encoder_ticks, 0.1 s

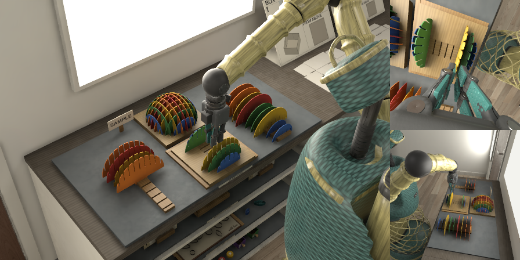R joints 134 14 66 119 125 63 -6, 500 118 910, 0 0 -100, -100 -5 0, 10. Torso joints 451. Base. Camera -450 907 2063, 59 -44 -67, -60 -80 0
3569,2208,2794,3408,3474,2763,1984,10,451,0,0,2048

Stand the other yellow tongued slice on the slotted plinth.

3552,2153,2811,3341,3488,2775,1981,10,450,0,0,2048
